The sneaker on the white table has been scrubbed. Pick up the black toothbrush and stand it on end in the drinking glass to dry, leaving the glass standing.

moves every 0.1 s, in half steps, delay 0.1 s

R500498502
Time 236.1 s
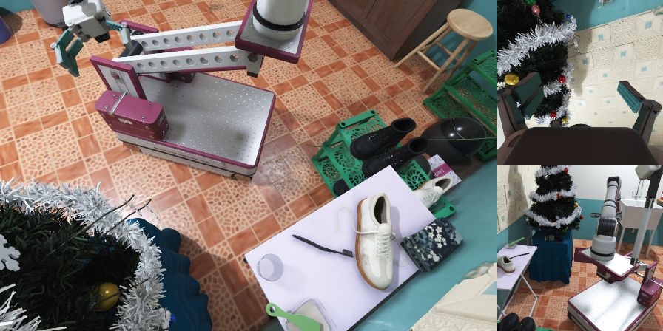C565 R433600351537508407591476534120e462523406

R504500499501500504500
R514502493503500511500
R529506482507500522500
R544510472511502538500
R558514465515500549500
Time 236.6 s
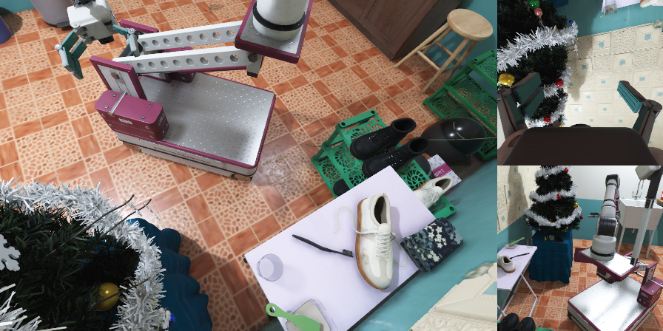C565 R436601349536513408593484533120e465520405

R567518463518496554500
R569520461519494556500
R572518458519492556500
R570518459519488556500
R572520458519484556500
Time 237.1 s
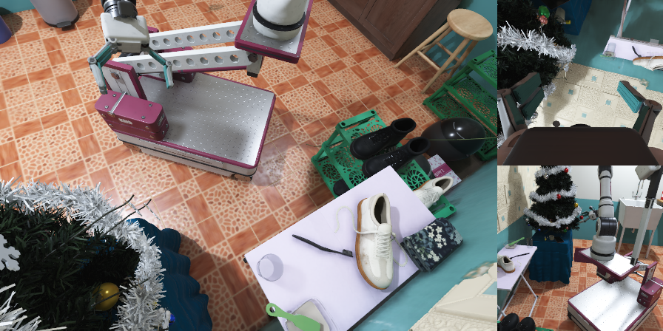C565 R456607337523546414588528539120e485505397

R572520458518482554500
R572520458518478552500
R574520458518474552500
R574520458517472549500
R573520460517470547500
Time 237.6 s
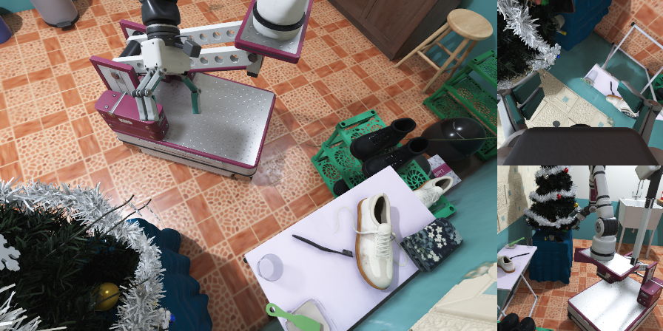C565 R475613325511568428555557562120e506496391

R574522458517468547500e558492481
R572522458516466545500e555498478
R572522458516462543500e554504474
R574522458517458541500
R571522460515456539493
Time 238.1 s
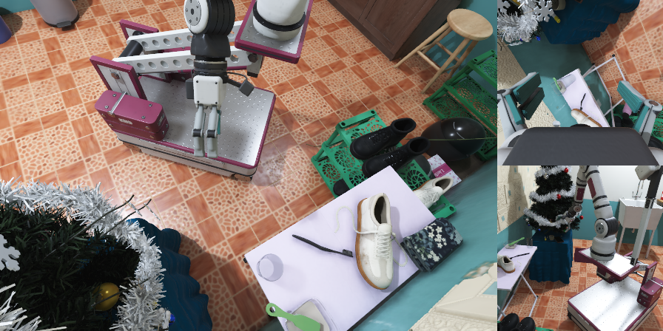C565 R495620312501582442505558581120e522494385

R571522460514456536500
R569522461513454532489
R567522463513452530500
R567524463511450529493
R567524463509448529500e528524468
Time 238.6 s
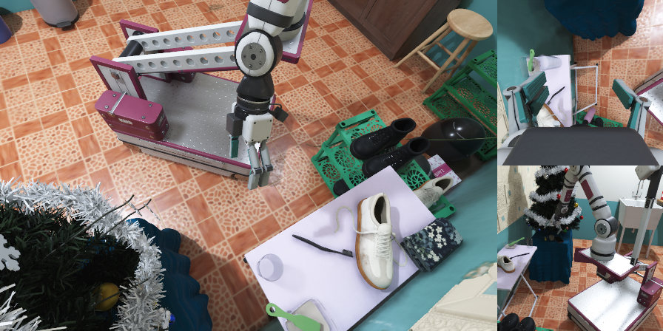C565 R512626302497588452457542580107e533499376

R564522464508448527493e547528466
R560522465505446524500e555528468
R562522466503444523492e548530470
R555522468503446523500e531528473
R555522468501446521493e521528474
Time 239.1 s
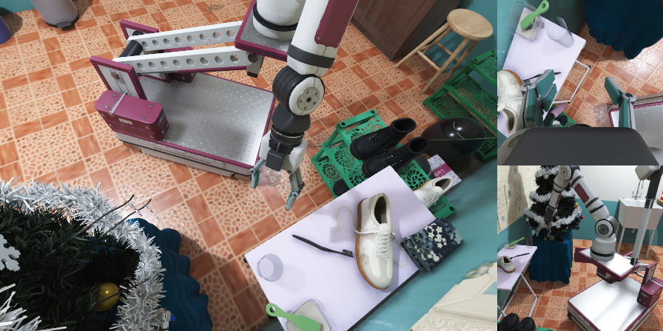C565 R531634291498590457413519545084e546506367

R553522469501444521500e516528475
R550522473502444519493e518528478
R545522474502444519500
R543522475504444519495
R541522477504444519500
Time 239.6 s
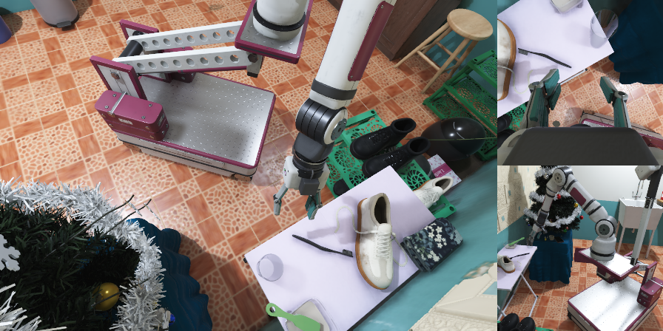C565 R545642282502592460400500494067e552514361

R540522479504444517497
R535522482504444517500
R533522483504444517500
R530522485504444517500
R528522484502442517500
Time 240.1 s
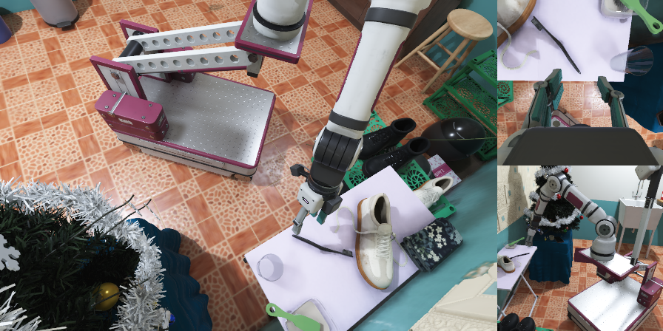C565 R555649276506594467419485444061e558523355

R526522488500444516500
R521522489500444516500
R519518490501448515500
R512514493499456514500e505522489
R511510497498468510500e506514493
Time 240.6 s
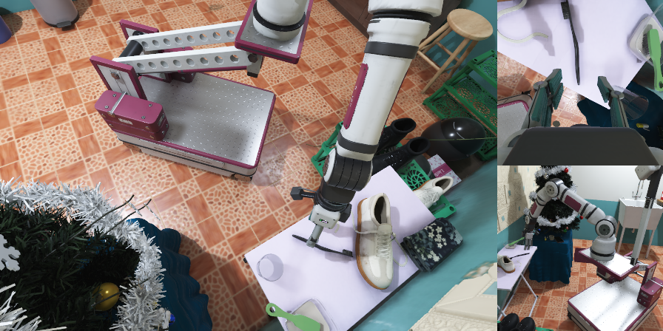C565 R561655273507596471456477413061e558531350

R508506500499480506500e501508496
R500500500500490502500e499504498
hold
hold
hold
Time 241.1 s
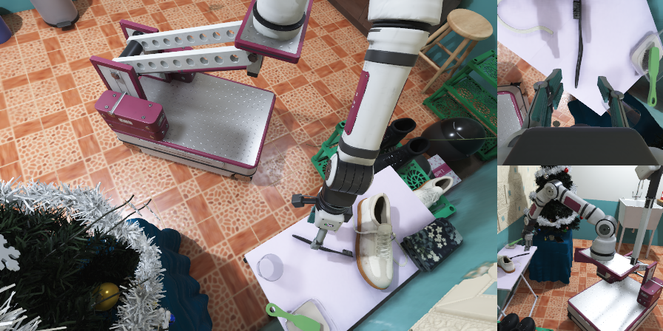C565 R562658272507596472473475407061e559534349

hold
R500494502
R499492504
R499492504
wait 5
R510500494500500500497
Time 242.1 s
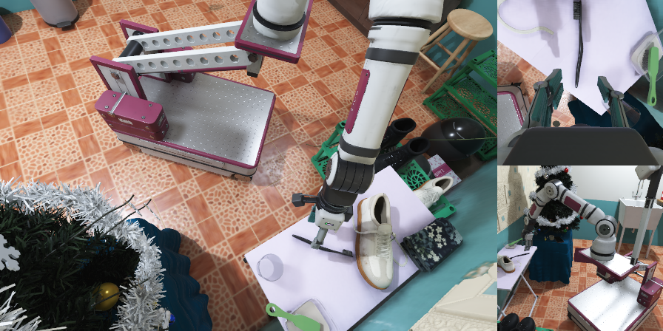C565 R562657272507596472473475407061e559533349

R524508485502500500500
R541520475510500502488
R553528468516502504474
R557540467519502505500
R550546471521502505500
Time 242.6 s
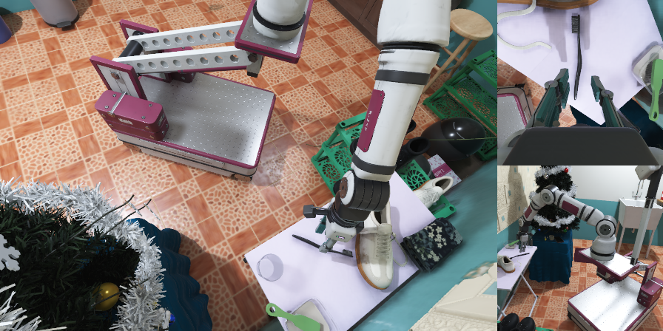C565 R571662267505598479473481406032e567544347

R538548480514502503500
R522544487503502503491
R510530492
R502516499
R500506500
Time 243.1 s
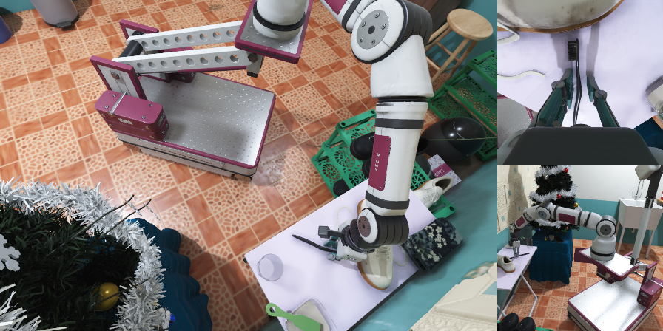C565 R579674261502599490472490404023e571566343

R500506500499500498493
hold
R499504498499500498484
hold
R496504499496498499500
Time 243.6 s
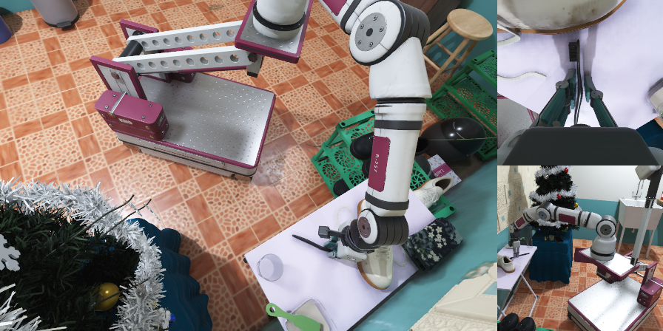C565 R580674261502599490472491405009e571567342

hold
hold
hold
R498494500
R496480499499500498500
R489448495494506499500
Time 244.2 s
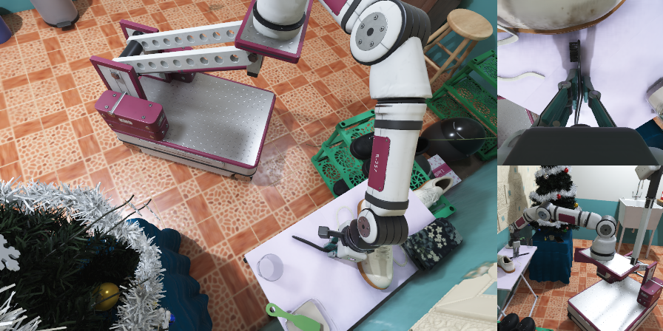C565 R579674261502599489472490404008e571566343

R480418489488516499500
R474408481478528497500
R464418477469538492500
R457422475465542492500
R454426477463542491500
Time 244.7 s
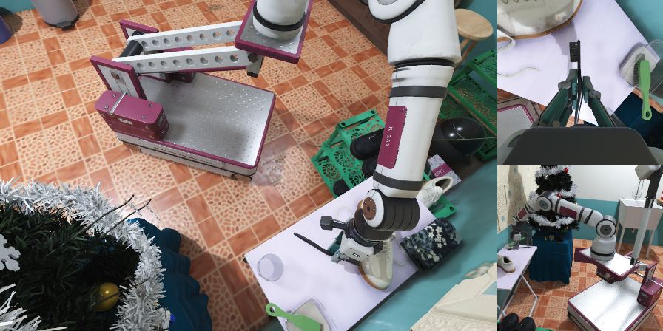C565 R574656257502596473454477414008e571547347

R452428478464542489500
R447430481462542487500
R445434483461540484500
R444438484461538482500
R439442487462536480500
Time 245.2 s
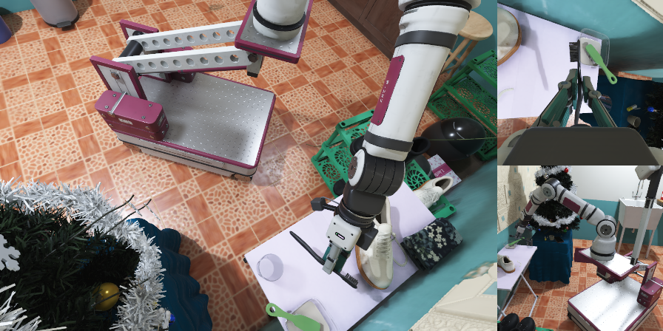C565 R560638251495581442423460451008e568530353

R438444491462534480500
R440448494460532480500
R441452496458532478500e404486495
R443458499457528475500e413498493
R442464502455526475500e431510489
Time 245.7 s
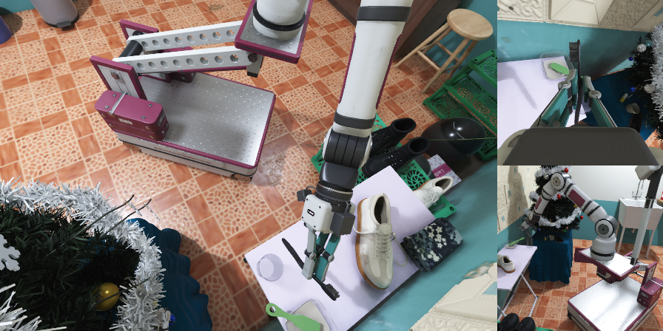C565 R544625249485557419406466493008e547521354

R445474505453524474500e444524484
R449480508453522474500e453534480
R452490511453520474500e459546474
R455496514453518474500
R462506513456514477500
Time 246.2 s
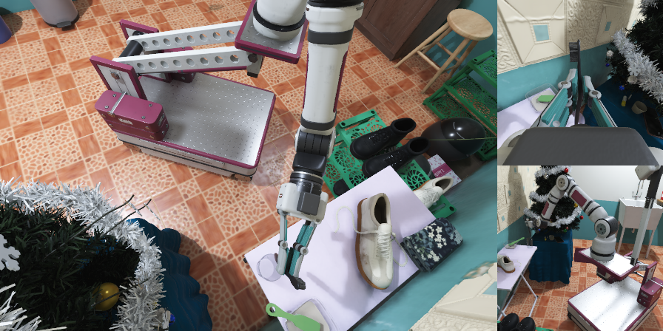C565 R530618251475524406403493524008e532527351

R468512513462510480500
R477514511470506487500
R486512507481502491500
R495506503
R498502501
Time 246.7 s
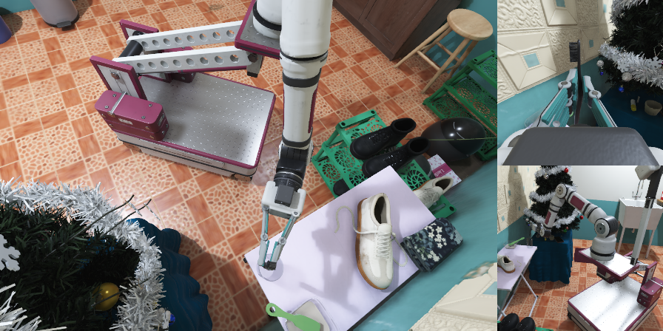C565 R523621254469499405406516530008e526541344

hold
hold
hold
hold
R501510504499500498500
R504524509
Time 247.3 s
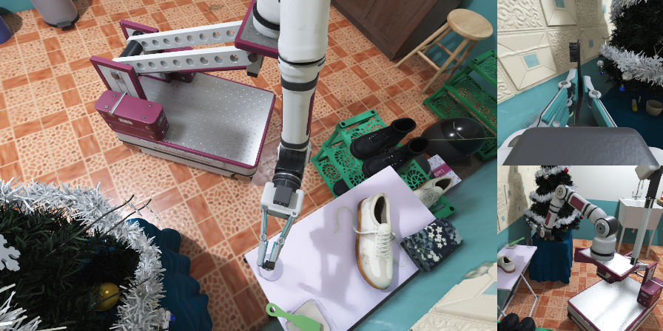C565 R523622254469498405406517530008e526542344

R506542508
R503552503498500500500e500554484
R506560501e498562483
R510560502
R512552501
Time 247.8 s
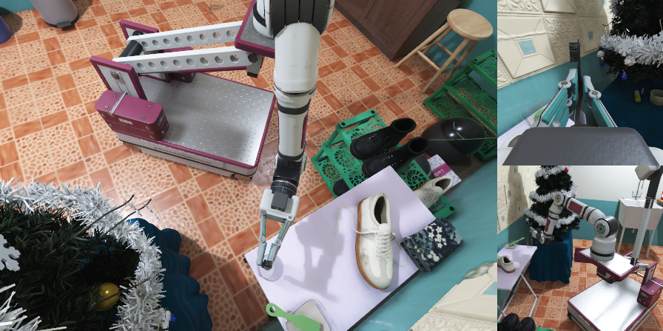C565 R525636255469498405406518530008e527554340

R510544500
R510532500
R508526500
R506516501
R503510503
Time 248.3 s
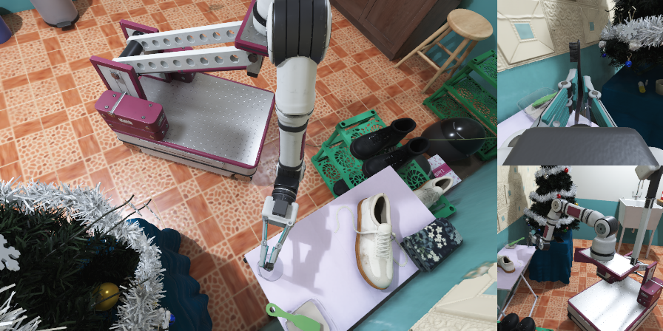C565 R527647254469498405406518530008e530565338

hold
hold
R498498501500500498540
R500498502500500498540
R500496502500500500540
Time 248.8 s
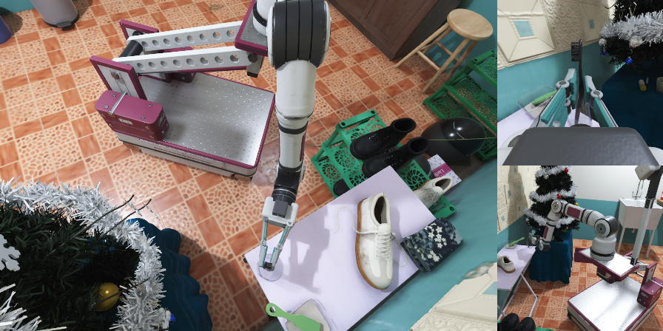C565 R528649254469498405407519530021e530567338

R500494502500500500527
hold
hold
hold
R502492511
R505486524500500500523
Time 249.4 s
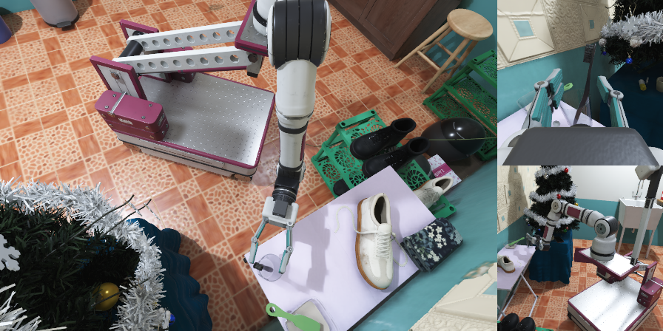C565 R528648254469498405407519530060e530566338

R511476540
R516464553500500502537e499464506
R518454560
R515448559498502500526
R514446553
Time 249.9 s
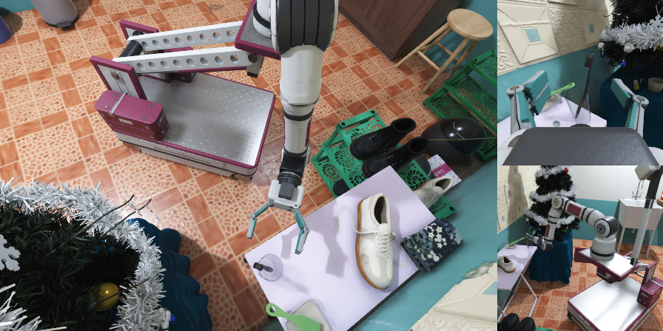C565 R531643264469499405406518530104e530558339

R512448544
R509460531
R506474520
R502486509
R499492504
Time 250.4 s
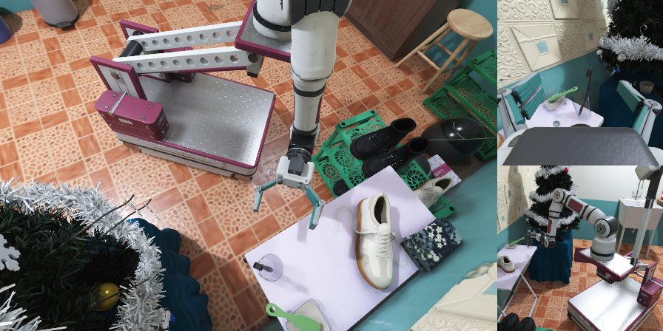C565 R535632275469498405407519530119e531548342

hold
hold
hold
hold
hold
